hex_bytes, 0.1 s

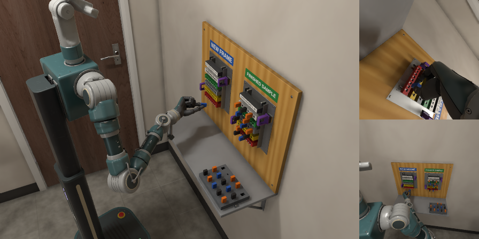R 74 892 1241, 99 -9 14, -14 1 99, 0, tips 15 36 124, 16 56 126, 7 45 63, -10 43 56, -22 42 51. Base. Camera 1974, -2 62 79, 100 3 0

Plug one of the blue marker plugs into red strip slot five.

7FE83281C75679582CFFF800800800800800800800800800800800800800800800800800800
